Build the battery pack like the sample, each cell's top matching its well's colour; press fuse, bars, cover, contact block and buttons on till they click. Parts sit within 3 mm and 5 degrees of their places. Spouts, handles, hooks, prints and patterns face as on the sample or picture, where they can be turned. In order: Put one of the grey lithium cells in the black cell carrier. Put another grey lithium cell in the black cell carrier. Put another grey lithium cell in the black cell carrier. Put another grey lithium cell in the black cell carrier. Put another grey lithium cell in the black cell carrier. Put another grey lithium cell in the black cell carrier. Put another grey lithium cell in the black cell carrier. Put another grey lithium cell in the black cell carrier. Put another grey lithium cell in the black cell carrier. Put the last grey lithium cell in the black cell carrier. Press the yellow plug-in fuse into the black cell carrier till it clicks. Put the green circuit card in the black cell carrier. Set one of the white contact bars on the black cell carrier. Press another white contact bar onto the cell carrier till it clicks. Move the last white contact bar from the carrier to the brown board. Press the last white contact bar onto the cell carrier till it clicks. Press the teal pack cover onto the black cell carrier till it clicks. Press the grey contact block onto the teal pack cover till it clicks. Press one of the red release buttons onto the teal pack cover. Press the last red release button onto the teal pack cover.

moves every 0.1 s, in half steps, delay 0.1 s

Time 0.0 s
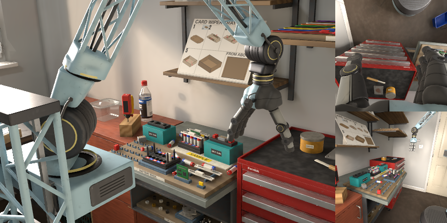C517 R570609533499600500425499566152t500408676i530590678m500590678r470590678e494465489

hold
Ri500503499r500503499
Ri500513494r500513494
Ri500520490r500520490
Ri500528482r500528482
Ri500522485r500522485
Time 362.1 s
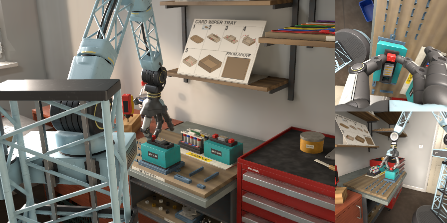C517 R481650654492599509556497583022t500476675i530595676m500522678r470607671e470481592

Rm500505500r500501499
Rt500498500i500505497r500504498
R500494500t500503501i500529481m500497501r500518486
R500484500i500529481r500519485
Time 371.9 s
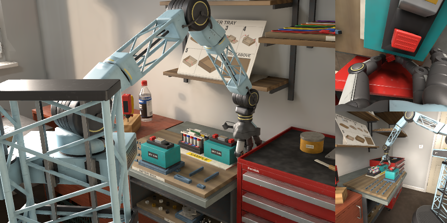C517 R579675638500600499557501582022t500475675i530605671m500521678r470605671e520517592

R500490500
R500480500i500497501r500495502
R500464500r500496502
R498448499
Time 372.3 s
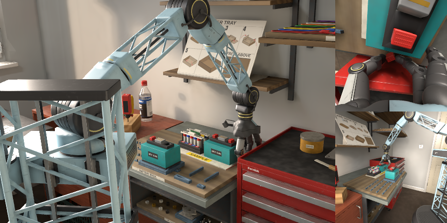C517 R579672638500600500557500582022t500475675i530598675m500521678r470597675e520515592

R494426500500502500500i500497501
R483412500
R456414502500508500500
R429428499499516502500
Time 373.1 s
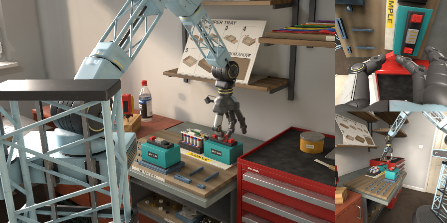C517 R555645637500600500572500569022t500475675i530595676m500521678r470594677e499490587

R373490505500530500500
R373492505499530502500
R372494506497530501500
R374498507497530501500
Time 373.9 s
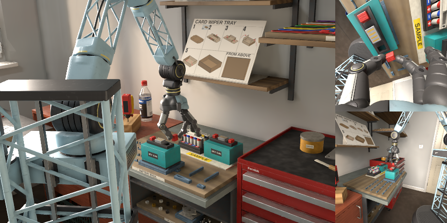C517 R503644639500600499595500532022t500475675i530595676m500521678r470594677e464477590

R471508503
hold
hold
hold
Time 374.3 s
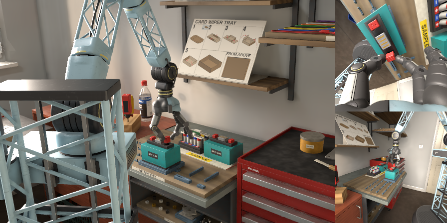C517 R497645639500600499596500528022t500475675i530595676m500521678r470594677e460477592

R500500500
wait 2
R500502500
R500506500503496499500
R500508500503494497500
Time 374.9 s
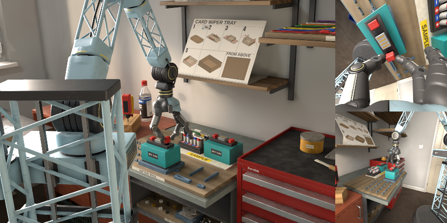C517 R497646639500600499596500529022t500475675i530595676m500521678r470594677e460477592

R500508500503494497500
R500508500503496499500
R500508500
R502510501
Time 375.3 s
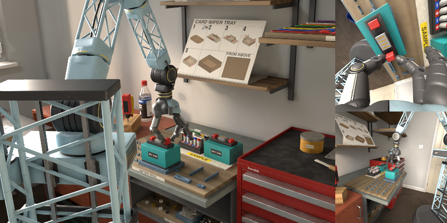C517 R497648639501600501595499532022t500475675i530595676m500521678r470594677e461478592

R500512500
hold
R501504498
hold
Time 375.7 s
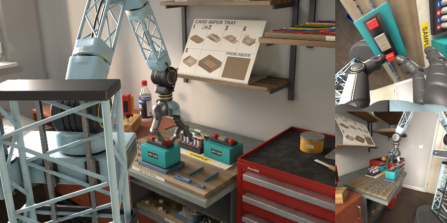C517 R497649639501600501595499532022t500475675i530595676m500521678r470594677e462479593

R500502500
hold
Rt500506498m500490497
Rt500499500m500499500
Rm500501500
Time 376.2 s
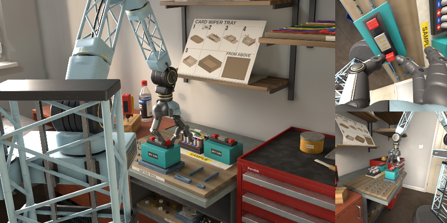C517 R497649639501600501595499532023t500475675i530595676m500521678r470594677e462479593

Rt500499500
Rt500498500m500500499
Rm500500499
Rt500494500m500503499
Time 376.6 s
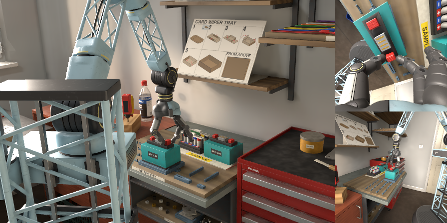C517 R497649639501600501595499532026t500474675i530595676m500523678r470594677e462479593

Rt500493501m500504500
Rt500493501
Rt500498500i500513493m500503500r500514493
R500494500t500504500i500530481m500498500r500530480
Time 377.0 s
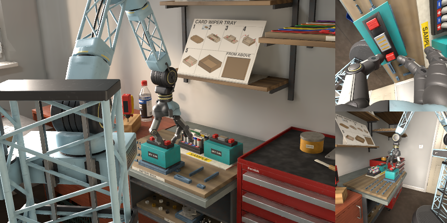C517 R497649639501600501595499532034t500468676i530595676m500526678r470595676e462479593

R500484500m500496500
R500482500500490500500
R500486500500472500500t500504500m500496500
R502492501497460501500t500504500m500496500
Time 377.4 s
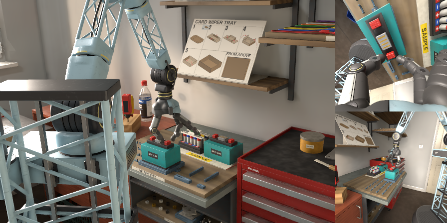C517 R497647639501600501594499535028t500472676i530622659m500524678r470622659e461478591

R501494503497458501500t500504500
R499494502497458501500t500504500m500496500r500501500
R499492502497456501500t500504500m500496500
R500494500498466499500t500504500
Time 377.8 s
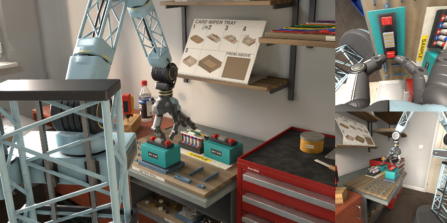C517 R497645640500600500576500565019t500477675i530623659m500519678r470625656e465477589

R500498500t500504500m500496500
Rt500504500m500496500
R500500500500500500500t500504500
Rt500504500m500496500
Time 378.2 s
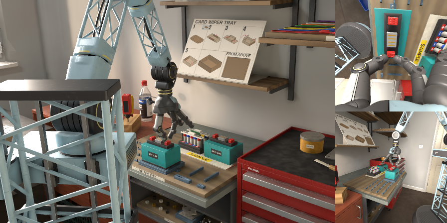C517 R497645640500600499569500573010t500481675i530623659m500515678r470625657e466476588

R500500500t500504500m500496500
Rt500504500
Rt500504500m500496500
Rt500504500m500496500
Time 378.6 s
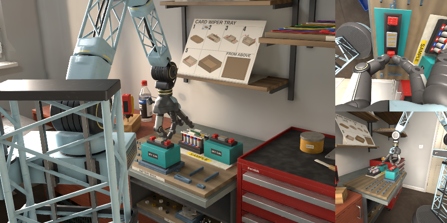C517 R497645640500600499569500573003t500485675i530623659m500511678r470625657e466476588

R500504500t500504500m500496500
R500510500t500504500
R500514500t500501500i500502498
R500514500499500502500t500503499i500499500m500495498r500497502
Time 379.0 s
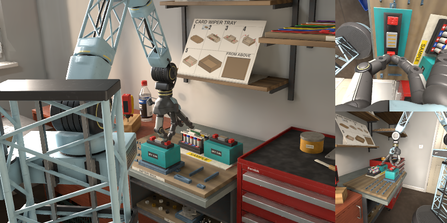C517 R497646640500600499569500573000t500488676i530623659m500508678r470625657e466477589

R499518497t500505498i500498502m500492497r500496504
R499522497t500509496i500496503m500486494r500494505
R497528497t500513494i500495504m500482492r500492506
R497532497i500493505r500492506
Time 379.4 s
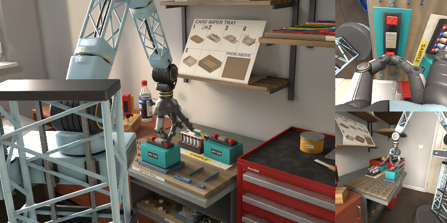C517 R497647640500600500569500573000t500488676i530617664m500507676r470620661e467478590

R498534499i500495504r500492506
Ri500497502r500492505
R498528499i500499500r500492505
R499516497i500499500r500492505
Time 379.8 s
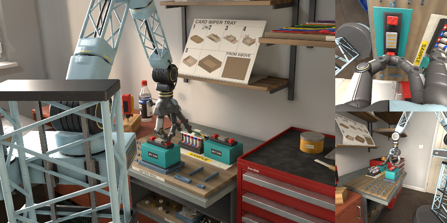C517 R497647640500600499569501573000t500488675i530609670m500506675r470610668e467478590

R499504497i500497502r500492505
R499494497i500493504r500492505
R499488497r500493504
Ri500497502
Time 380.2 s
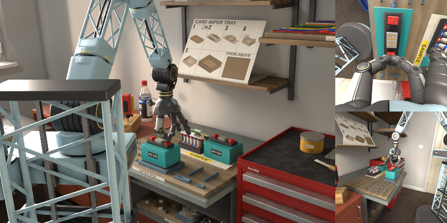C517 R497646639500600499569501573000t500489675i530604672m500506677r470601674e467478589

Ri500497501
hold
Ri500499500r500499500
R498484499i500497501
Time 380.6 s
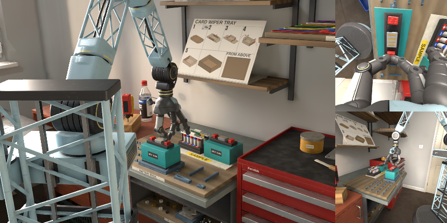C517 R497645639500600499569501573000t500489675i530600674m500506677r470598675e467477589

R497456497i500496502m500483492r500499500
R488436487t500508496i500498501m500487494r500502499
R475432472t500495499i500511494m500504499r500513493
R467444465t500480500i500521487m500522501r500524485
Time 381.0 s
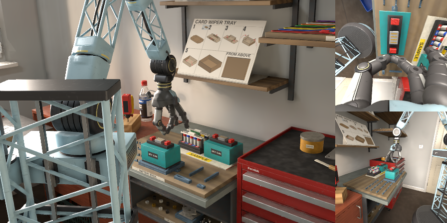C517 R495636637500600499569501573000t500488675i530598675m500506677r470597675e464472583

R469462466500500500500t500476501i500521486m500528502r500522485
R477478476t500479501i500516489r500515489
R490492487t500488500i500510492r500508493
Rt500495500i500506495m500504500
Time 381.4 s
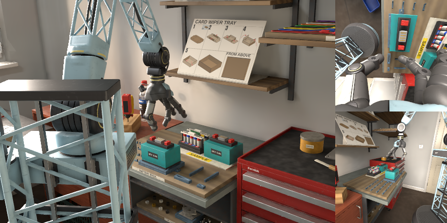C517 R490628631500600500569500573041t500467676i530620661m500532678r470622660e458465572

Rr500502498
hold
Rt500501500m500499500
hold
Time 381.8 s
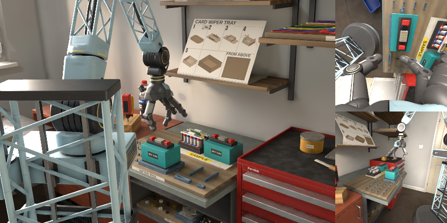C517 R490628631500600499569501573046t500464676i530624657m500534678r470624657e458465572

hold
hold
hold
hold
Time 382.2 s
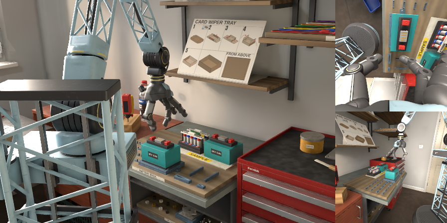C517 R490628631500600499569501573045t500465676i530624657m500533678r470625657e458465572

hold
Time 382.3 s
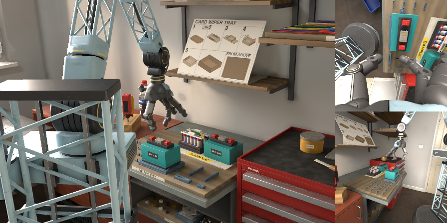C517 R490628631500600499569501573044t500465676i530624657m500533678r470625657e458465572

hold
hold
hold
hold
hold
hold
hold
hold
hold
hold
hold
hold
hold
hold
hold
hold
hold
hold
hold
hold
hold
hold
hold
hold
hold
hold
hold
hold
hold
hold
hold
hold
hold
hold
hold
hold
hold
hold
R500498500
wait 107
done
